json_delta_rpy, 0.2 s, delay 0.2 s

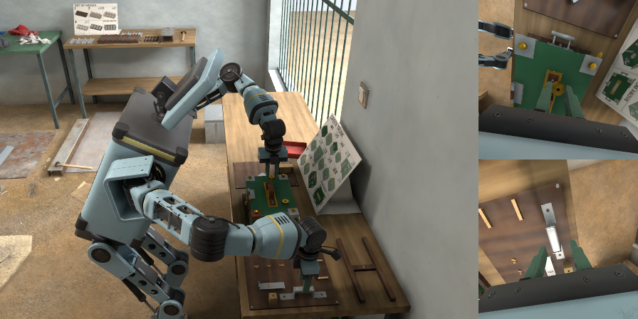R 572 -406 73, -1 0 -100, 6 -100 0, 44. L 507 81 156, 1 0 -100, 100 10 1, 23. Base. Camera 352 -1317 1089, 1 85 -52, 100 -2 0

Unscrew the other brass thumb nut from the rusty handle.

{"left": {"position": {"x": 9.4, "y": 1.1, "z": -9.2}, "grip": 0.18}}
